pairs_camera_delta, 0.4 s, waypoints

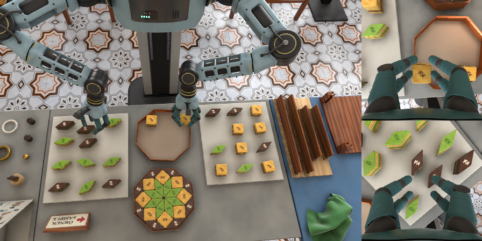R -337 18 1035, -27 65 71, -80 -56 21, 37, tips 19 -27 131, 19 26 131, -19 27 131, -19 -27 131. L 19 2 1052, -4 73 68, -100 -2 -4, 20, tips 19 20 129, 19 -15 128, -19 -27 131, -19 27 131. Base. Camera 1808, 6 -41 -91

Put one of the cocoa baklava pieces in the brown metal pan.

R: position x=-55 y=+7 z=-2 rotation rx=-0.9 ry=+3.1 rz=+8.1 grip=+1 thumb thumb_x=+0 thumb_y=+0 thumb_z=+0 index index_x=+0 index_y=+0 index_z=+0 middle middle_x=+0 middle_y=+0 middle_z=+0 ring ring_x=+0 ring_y=+0 ring_z=+0 | L: position x=-32 y=-6 z=+4 rotation rx=-0.1 ry=-0.1 rz=+1.1 grip=-1 thumb thumb_x=+0 thumb_y=-1 thumb_z=+0 index index_x=+0 index_y=+0 index_z=+0 middle middle_x=+0 middle_y=+12 middle_z=-3 ring ring_x=+0 ring_y=-12 ring_z=-3 | base forward=+0 left=+0 turn_left=+0.0
